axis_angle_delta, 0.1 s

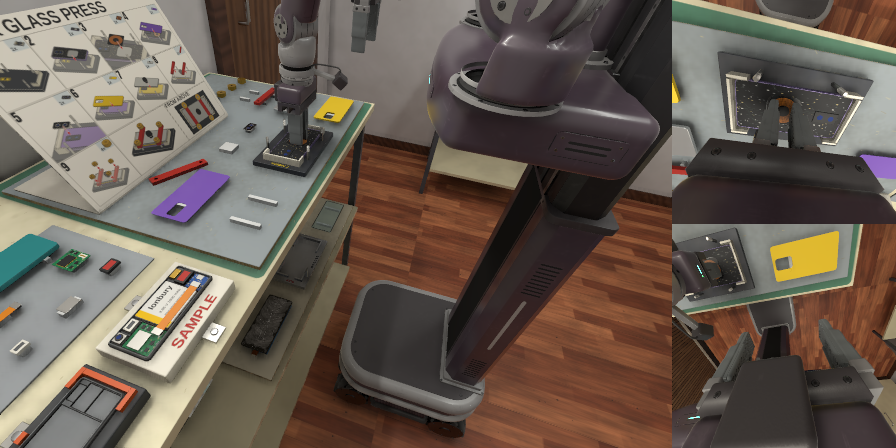R 313 -157 1057, 0 0 -100, 0 -100 0, 94. L 408 -2 882, 0 0 -100, 1 100 0, 18. Base. Camera 141 636 1253, 18 -71 -68, -95 -30 6

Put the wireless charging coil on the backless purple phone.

right position: 0.0 0.0 0.0
left position: 0.1 0.0 0.2; rotation: 0.62 0.75 0.23 0.1; gripper: 1.8
base: 0.0 0.0 0.0
